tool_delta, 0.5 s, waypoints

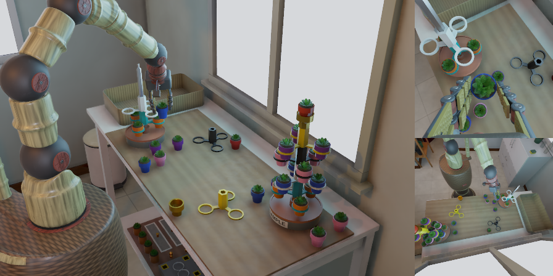R -191 752 1556, -2 91 42, 100 0 5, 46. Base. Camera 992, -1 50 87, 100 2 0

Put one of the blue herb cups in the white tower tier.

R574448546502501496498 B500499500
